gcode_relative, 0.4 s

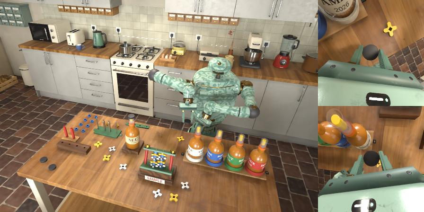R 472 -271 242, 39 -1 -92, 0 -100 1, 44. L 397 -170 88, 22 -37 -90, -85 -53 1, 44. Base. Camera 1625 -505 1106, -84 3 -54, 2 100 2

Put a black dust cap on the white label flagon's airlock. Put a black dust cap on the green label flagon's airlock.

T1 G91 G1 X1.4 Y1.2 Z14.8 A0.0 B0.0 C1.0 S34.5
T2 G91 G1 X17.0 Y15.5 Z74.1 A-0.1 B0.0 C2.0 S34.6
